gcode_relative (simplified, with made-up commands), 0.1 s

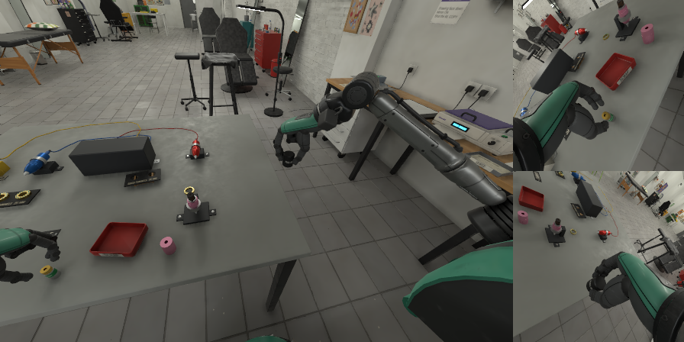R 480 -254 996, 0 -1 -100, 82 58 0, 23, tips 15 27 124, 24 64 126, 7 66 125, -10 43 56, -22 42 51. L 454 357 841, 0 -1 -100, -77 64 -1, 31, tips 15 -22 124, 24 -68 125, 6 -68 125, -10 -42 58, -22 -41 52. Base. Head -20 34. Camera 143 -29 1292, 69 -28 -67, -33 -94 5

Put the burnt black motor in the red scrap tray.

T1 G91 G1 X0.0 Y0.0 Z0.0 A0.0 B0.0 C0.0 S7.8
T2 G91 G1 X2.4 Y-9.5 Z15.0 A0.0 B0.0 C-1.5 S35.0
T2 M100 (ring) 0.1 1.0 4.0
T2 M100 (little) 1.2 1.0 3.5
